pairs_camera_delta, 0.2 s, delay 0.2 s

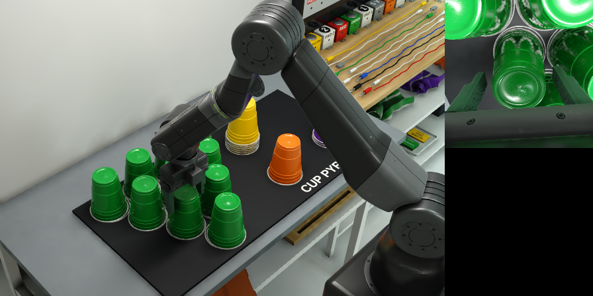R -89 121 1453, -2 76 65, 71 -45 54, 86. Base. Camera 1143, 2 -76 -65

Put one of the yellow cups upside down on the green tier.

position x=+4 y=-29 z=-17
